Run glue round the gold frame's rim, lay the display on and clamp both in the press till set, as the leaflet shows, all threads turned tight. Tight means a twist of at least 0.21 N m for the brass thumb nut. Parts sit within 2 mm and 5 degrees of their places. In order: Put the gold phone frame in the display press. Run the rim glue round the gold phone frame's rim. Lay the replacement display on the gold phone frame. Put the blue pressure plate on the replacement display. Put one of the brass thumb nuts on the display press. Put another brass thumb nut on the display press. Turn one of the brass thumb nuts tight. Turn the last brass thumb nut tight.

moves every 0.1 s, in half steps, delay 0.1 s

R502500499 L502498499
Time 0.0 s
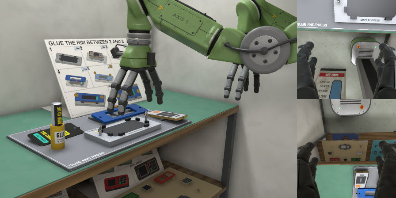C515 R575553492500600500438500422126t518426647i518574647m482574647r482426647e648514483 L493553442500600500562500578126t518574647i518426647m482426647r482574647e562514415

L502492499
L502482499
L504476499
L504474499
L502480499
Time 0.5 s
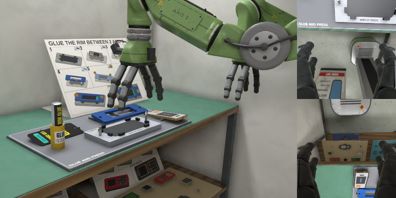C515 R575553492500600500438500422126t518426647i518574647m482574647r482426647e648514483 L493550442500600500562500578126t518574647i518426647m482426647r482574647e562512415

hold
R502498499
hold
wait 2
L504498499
L506498498
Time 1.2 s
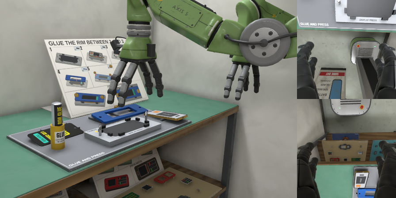C515 R575553492500600500438500422126t518426647i518574647m482574647r482426647e648514483 L493548442500600500562500578126t518574647i518426647m482426647r482574647e561510415

hold
hold
hold
B501503500
B505511500
B511523499
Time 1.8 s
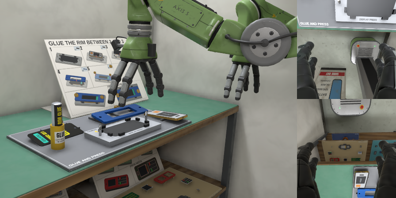C515 R575553491500600500438500422126t518426647i518574647m482574647r482426647e647514483 L493548441500600500562500578126t518574647i518426647m482426647r482574647e560510414

B517535499
B521545499
B524553500
B527559499
B528561499
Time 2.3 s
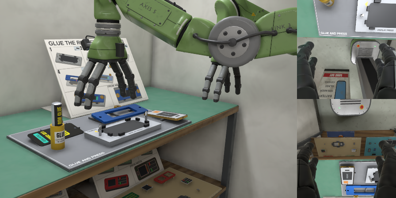C515 R551553480500600500437500422126t518426647i518574647m482574647r482426647e624514471 L469548430500600500563500578126t518574647i518426647m482426647r482574647e537510403

B528561498
B527558499
B525553499
B521546499
B517538499
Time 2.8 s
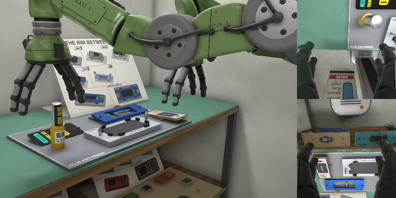C515 R525553467500600500437500422126t518426647i518574647m482574647r482426647e600514459 L443549417500600500563500578126t518574647i518426647m482426647r482574647e513510391

B512527500
B507515500
hold
hold
hold
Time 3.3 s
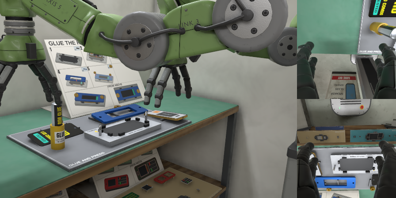C515 R516553462500600500437500422126t518426647i518574647m482574647r482426647e589514453 L434548413500600500563500578126t518574647i518426647m482426647r482574647e502510385

hold
hold
hold
hold
hold
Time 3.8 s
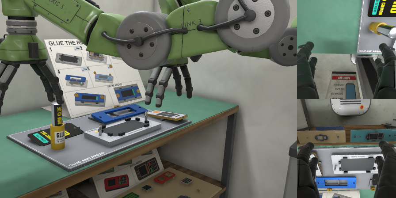C515 R515553462500600500437500422126t518426647i518574647m482574647r482426647e588514453 L433548413500600500563500578126t518574647i518426647m482426647r482574647e501510386

hold
R504506520t500503500i500498500m500498500r500502500 L509498516500508500500t500497500i500503500m500503500r500497500
R503516541497500499500t500508500i500492500m500492500r500508500e489514499 L513500534500518500500t500492500i500509500m500509500r500491500
R501526569497500497500t500512500i500488500m500488500r500512500 L516504556500528500500t500488500i500512500m500512500r500488500
R501534588497500497500t500510500i500489500m500489500r500511500 L521506571500536500500t500489500i500511500m500511500r500489500
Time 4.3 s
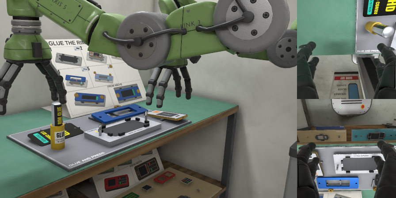C515 R516556470501600498437499422116t518434647i518566647m482566647r482434647e586516453 L436549419500600500571500570116t518566647i518434647m482434647r482565647e501510387

R503538598499500496500t500508500i500489500m500489500r500511500 L524504580500542500500t500492500i500511500m500511500r500489500
R504540602499500496500t500506500i500489500m500489500r500511500 L526504580500542500500t500494500i500511500m500511500r500489500
R504538604499500496500t500505500i500491500m500491500 L524502566503534501500t500495500i500511500m500511500r500489500
R504538602499500496500t500505500i500496500m500496500r500504500 L517502545502524499500t500495500i500511500m500511500r500489500
R503538600499500496500t500503500i500500499m500500499r500500499e460502538 L509500522502512499500t500493500i500511500m500511500r500489500
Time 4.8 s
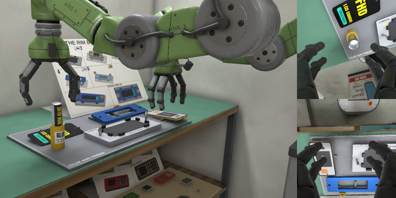C515 R516565493505600495437499422092t518444647i518552647m482552647r482448647e579518457 L440550436500600500589501546090t518555647i518449647m482449647r482551647e500511393

R504536596499500498500t500500501i500493500m500493500r500507500 Lt500492500i500511500m500511500r500489500
R503528579499500498500t500499500i500499500m500499500r500501500 Lt500491500i500512500m500512500r500488500
R503522556t500502499 L501500497500500500500t500491500i500512500m500512500r500488500
R501510529t500506499i500496500m500496500r500505500 Lt500491500i500512500m500512500r500488500
Rt500503500i500501500m500501500r500499500 Lt500491500i500512500m500512500r500488500
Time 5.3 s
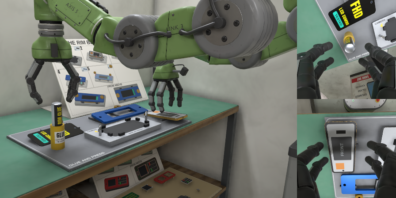C515 R516573513507599493437499422085t518448647i518549647m482549647r482451647e569519467 L441550438500600500590500543058t518542647i518468647m482468647r482532647e500511394

Rt500501500 L503498497t500489500i500506500m500506500r500494500
Lt500488500i500506500m500506500r500494500
Lt500487500i500504500m500504500r500496500
Lt500498499i500505499m500505499r500495499
Lt500495498i500510497m500510497r500490497
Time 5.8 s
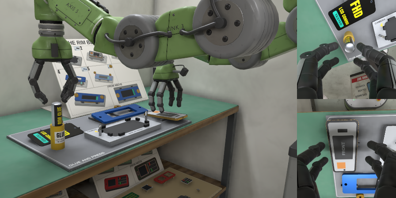C515 R516573513507600494437499422085t518449647i518550647m482550647r482450647e570519467 L441550438500600500590500543033t518526647i518477647m482477647r482523647e500511394

L500500500t500498500i500501500m500501500r500499500
Lt500494499i500504499m500504499r500496499
Lt500492499i500507498m500507498r500493498
L501498497t500501501i500497501m500497501r500503501
Lt500501501
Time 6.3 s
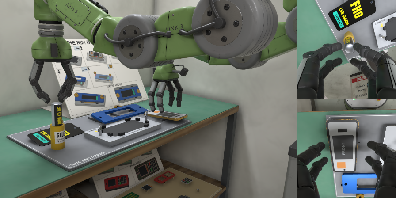C515 R516573514507600494437499422085t518449647i518550647m482550647r482450647e570519467 L441550438500600500590500543018t518519646i518485645m482485645r482515645e500511394

R505508503 L505508503500502500500
R509526508 L511524509
R511538509502500499500t500506500i500495500m500495500r500505500e501508502 L512542511500502500500e508518499
R508538504t500511500i500490500m500490500r500510500e502516499 L506556506e506508498
R504526499t500503500i500496500m500496500r500504500 L503556501t500495500i500505500m500505500r500495500
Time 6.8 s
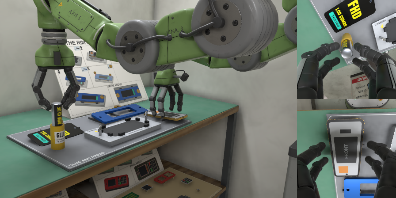C515 R518579515508600494437500422080t518452647i518548647m482548647r482452647e570521467 L442556440500600500591500542027t518522647i518479647m482479647r482522647e500513394

R503512497t500498500 L501544497
Rt500499500i500496500m500497500r500503500 L501524497t500495500i500505500m500505500r500495500
Rm500496500r500504500 L501512497t500495500i500505500m500505500r500495500
Rt500504500 Lt500495500i500505500m500505500r500495500
Rt500505500i500501500r500500499 Lt500495500i500505500m500505500r500495500
